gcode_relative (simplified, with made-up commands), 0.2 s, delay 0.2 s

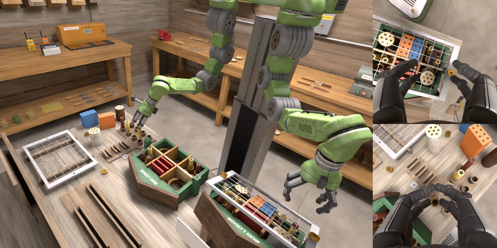R 541 -199 949, 44 -25 -86, -50 -86 0, 0, tips 18 -6 146, 18 7 146, -18 16 146, -18 -16 146. L 289 541 1061, 0 0 -100, -54 84 0, 70, tips 19 43 147, 18 -43 147, -18 -43 147, -18 43 147. Base. Camera 823 662 1581, -46 -67 -57, -85 52 7

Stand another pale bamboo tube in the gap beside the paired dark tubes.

T1 G91 G1 X0.0 Y21.5 Z35.8
